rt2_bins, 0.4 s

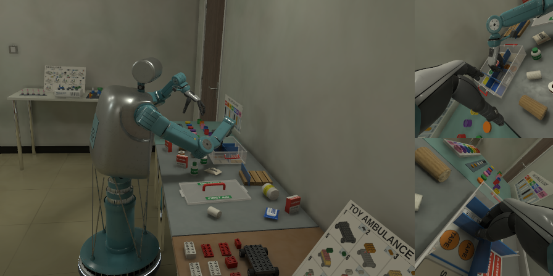R 598 3 829, 2 6 -100, 26 96 6, 1, tips 15 38 125, 21 54 126, 4 55 125. L 475 159 1018, 0 0 -100, -82 57 -1, 96, tips 15 12 123, 21 -106 124, 4 -106 125. Base. Camera -259 -1683 1482, 40 87 -30, 92 -40 7

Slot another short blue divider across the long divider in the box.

0 128 128 128 128 128 128 221 128 121 128 128 135 128 128 134 128 128 128 128 128 128 128 0 128 128 128 128 128 128 128 128 128 128 128 128
